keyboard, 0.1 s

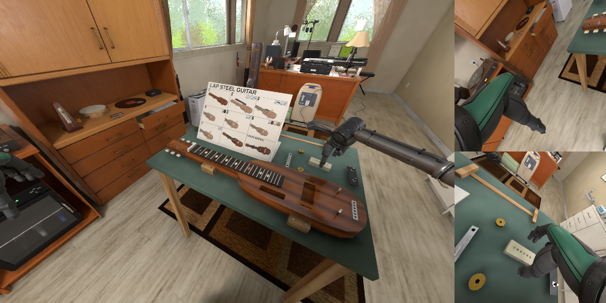R 411 423 486, 1 100 1, 60 -1 80, 68, tips 15 5 125, 24 88 125, 6 88 125, -10 40 66, -21 39 60. L -452 281 210, 1 100 1, 47 0 -88, 96, tips 15 12 123, 21 -106 124, 4 -106 125, -13 -107 122, -28 -104 102. Base. Head 0 30. Camera 1289, 0 62 78, 100 0 0

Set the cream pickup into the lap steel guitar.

R> w1
